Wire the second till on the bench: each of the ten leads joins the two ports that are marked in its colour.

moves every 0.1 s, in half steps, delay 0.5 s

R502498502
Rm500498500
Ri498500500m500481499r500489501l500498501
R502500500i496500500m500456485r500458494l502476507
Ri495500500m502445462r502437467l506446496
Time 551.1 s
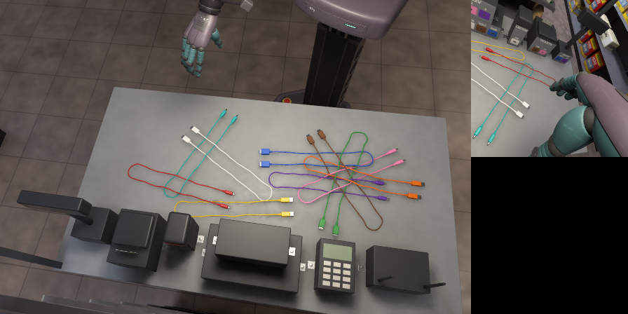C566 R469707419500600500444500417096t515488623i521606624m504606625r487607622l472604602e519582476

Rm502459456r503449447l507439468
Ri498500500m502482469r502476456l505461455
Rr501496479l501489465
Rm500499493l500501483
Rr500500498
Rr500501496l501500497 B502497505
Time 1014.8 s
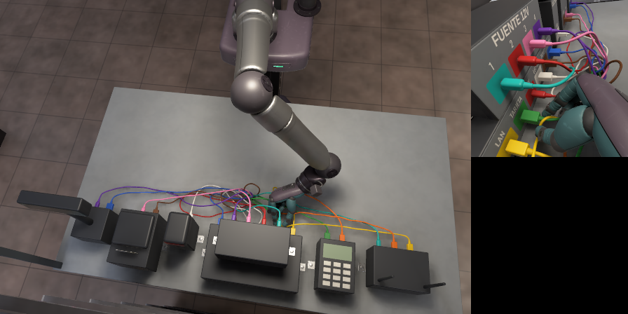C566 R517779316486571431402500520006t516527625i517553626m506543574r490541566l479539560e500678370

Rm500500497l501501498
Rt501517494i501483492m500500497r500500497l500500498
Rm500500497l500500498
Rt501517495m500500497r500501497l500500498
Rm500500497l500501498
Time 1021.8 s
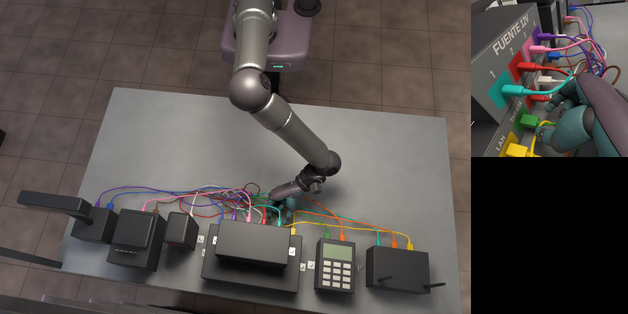C566 R517774319485571431402500521012t516527624i515566625m507543574r490540566l479539562e498674371

R483430467
R481454459
R483476469
hold
hold
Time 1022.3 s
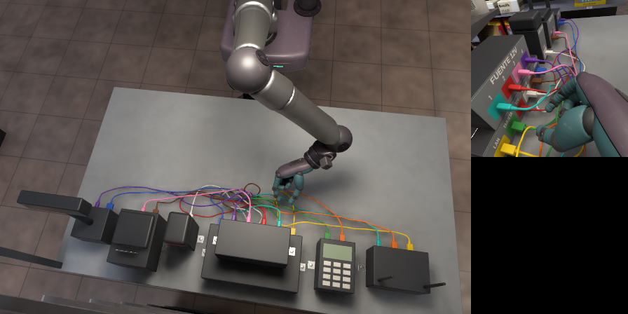C566 R522755329484571431403500522011t515528624i515566625m507543574r490540566l479539560e497659377

hold
hold
R479498505
R455498508500498500500
R424498510498496500500e445482520
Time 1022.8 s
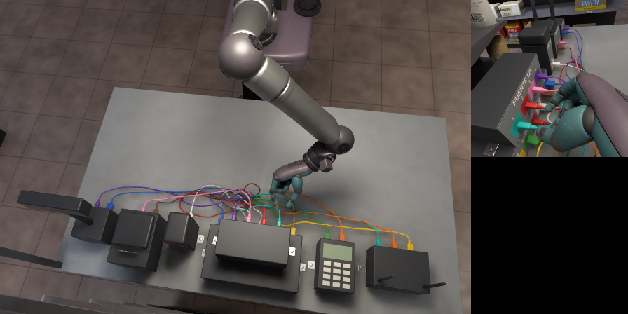C566 R519748322484571432403500523011t515528624i515566625m507543574r490540566l479539560e495655378

R406500512498494500500
R398510504
R404524492500496500500
R431540474
R459552464
R482548465
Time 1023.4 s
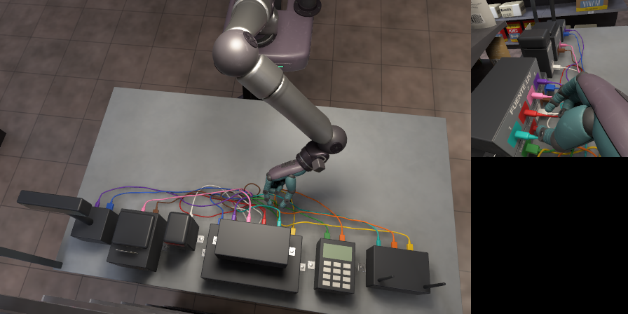C566 R511748323485571431402500522011t515528624i515566625m507543574r490540566l479539560e487653381

R493538475
R495522487
hold
hold
hold
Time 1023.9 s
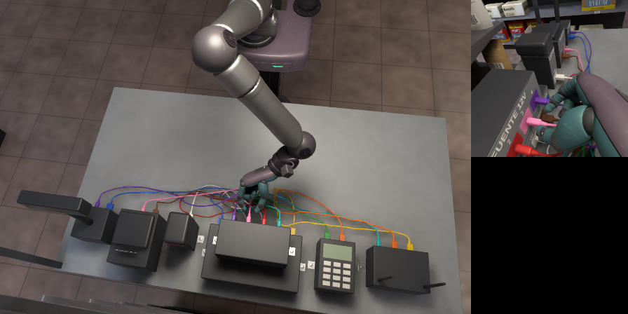C566 R496755319486571431402500519011t515528624i515566625m507543574r490540566l479539560e481657381

R500498502
hold
Rl500500499
Rt500505500i500496500
hold
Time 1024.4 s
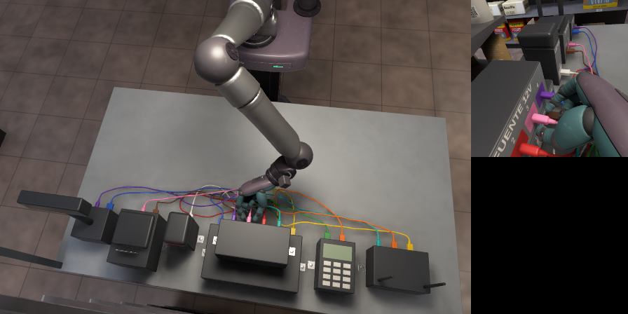C566 R495759316486571431402500519011t515528624i515566625m507543574r490540566l479539560e481659379

Rt500505500i500496500
Rt500505500i501496500
Rt500504500i501496500
Rt500501500i501496500
Rt500499499i500495500
Rt501509498i501493498
Rt502523492i503481492m500500497r500500498l500501498
Rt504534485i506471484r500500497l501500497
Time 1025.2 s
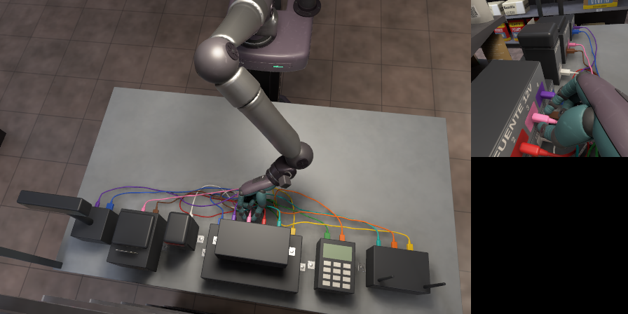C566 R495759316486571431402500519002t515534625i516561625m507543574r490540566l479539559e481659379

Rt504536482i506468482m500500497l501500497
R498498500m500500497r500500497l501500498
Rm500500497r500500497l500500498
R499498496m500500497l500500498
R499498494m500500497r500500497l500500498
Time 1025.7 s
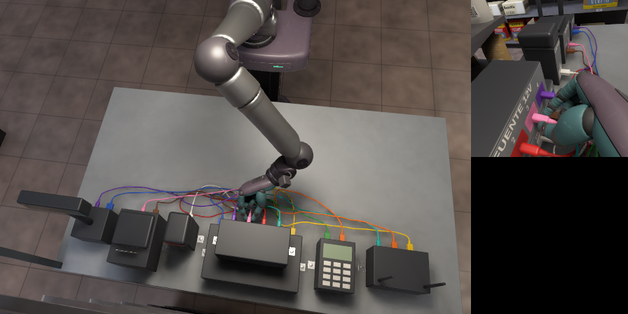C566 R495759316486571431402500519000t515536624i516557625m507543573r490540565l479539558e481659379

R500498492
R500498490i506468482m500500497r500501497l500501498
R501500487
R501500487m500500497r499501498l500501498
R501500487
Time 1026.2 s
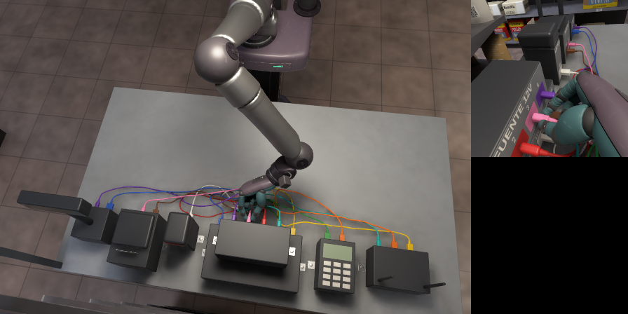C566 R495759316486571431402500520000t515537624i517557625m507544568r491540561l479539555e481659379

hold
Rm500501499r500501499l500501499
hold
hold
R501500494r500502499
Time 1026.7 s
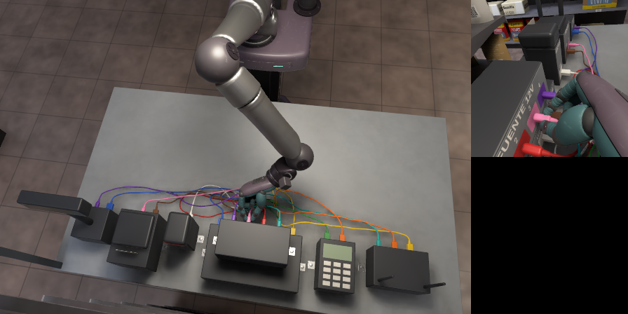C566 R495759315486571431402499520000t513537624i516557625m507544564r490541557l478541552e481660379

R500500498
R500498502
R499498504
R499498504
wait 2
Rt506534483i506468483
Rt505522490i504479490m500500502r500499502l500499501
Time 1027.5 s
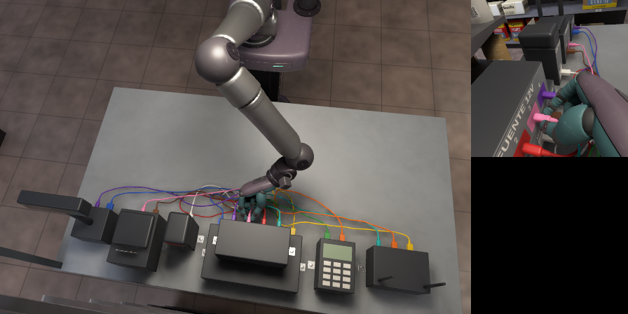C566 R495758315486571431402500520000t513537624i516557625m507545563r490543555l478542551e481659379

Rt502499498i500501498m500499504r500498507l501499503
Rt502482500i499517500m499499509l501497506
Rt501479501i499520501m499499506r500498508l501498507
Rt501481501i499518501l500499506
Rt500492500i500506500m500500502l500500505
Rt500499500m500500504
Rt500499500i500499500l500500501
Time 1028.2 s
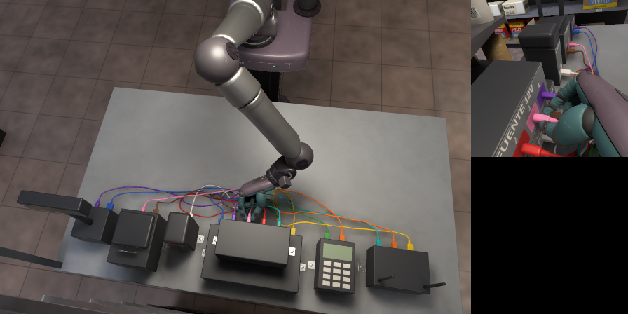C566 R495759315486571431402500519001t514535623i516559624m507544566r490542560l478541553e481659379

R500500502l500500499
R501496504
R502482518
R505464534
R506446558502496500500e484450532
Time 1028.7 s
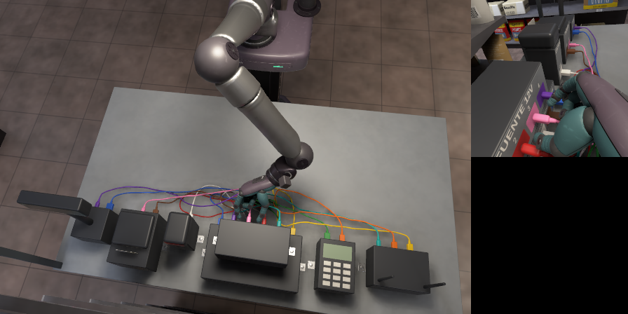C566 R495758315486571431402500519027t515518624i515577625m506543573r490540566l479539561e481659379

R509436580504490499500
R511436600508480498500
R514438612512472497500
R515442617514466499500
R514446620516464501500e481412590
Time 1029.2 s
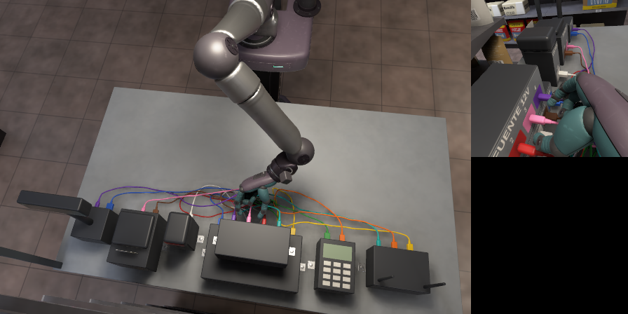C566 R496754320487571431402500519028t515517624i515576625m506543574r490540566l478539560e480654382

R512452614516466501500
R512458602515470501500
R510466582513476501500
R507474562508480500500
R504484538506488501500
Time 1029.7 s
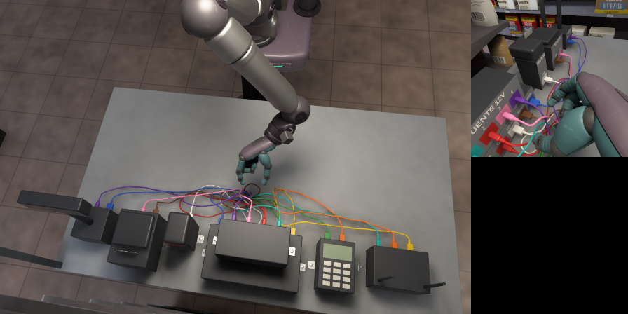C566 R500741343501576435400500499028t515517624i515576625m506543574r490540566l478539560e476635398

hold
hold
R500498502
hold
hold
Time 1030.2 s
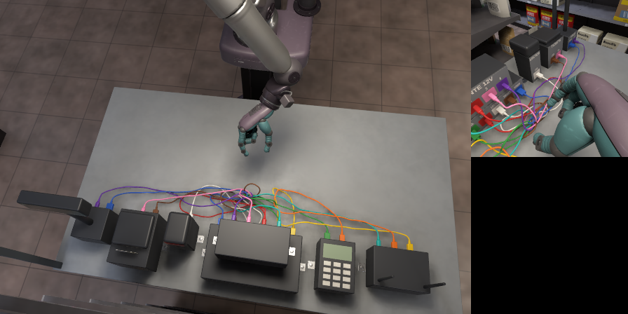C566 R502734360511581443402500481028t515517624i515576625m506543574r490540566l478539560e476623414

hold
hold
hold
hold
hold
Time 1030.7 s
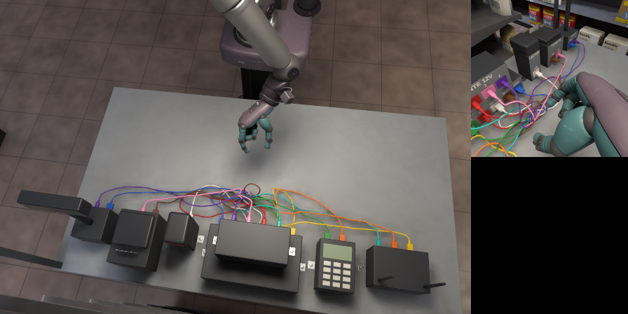C566 R502734361511582444402500481028t515517624i515576625m506543574r490540566l478539560e476622415

hold
hold
hold
hold
hold
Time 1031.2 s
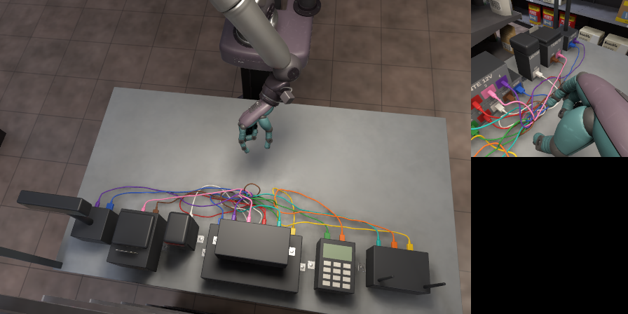C566 R502734360511582444402500481028t515517624i515576625m506543574r490540566l478539560e476622415

done
